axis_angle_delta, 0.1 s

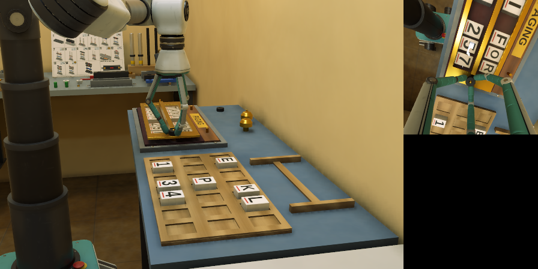R 341 -223 43, 0 1 -100, 93 -36 0, 20, tips 0 -17 199, 14 7 198, -15 9 199. Base. Camera 26 -1263 360, 34 90 -29, 94 -35 0

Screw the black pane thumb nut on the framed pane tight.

position: 0.0 0.0 0.0; rotation: -0.03 0.02 -1.00 14.5; gripper: 0.5; thumb: 0.0 1.4 -0.4; index: -1.7 -0.9 -0.6; middle: 1.6 -1.1 -0.6
base: 0.0 0.0 0.0
